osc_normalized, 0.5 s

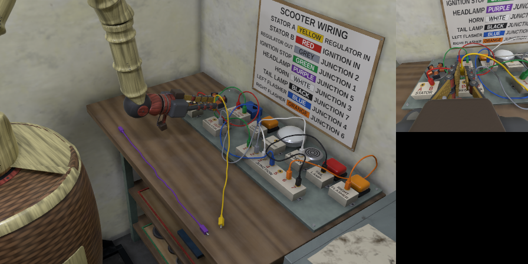R 108 -743 107, -19 -93 -30, -98 21 -4, 11. Base. Camera -707 133 806, 58 -59 -56, -71 -71 0

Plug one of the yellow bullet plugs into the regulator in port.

[-0.015, -0.004, 0.000, 0.000, 0.000, 0.000, 1.00, 0.000, 0.000, 0.000]
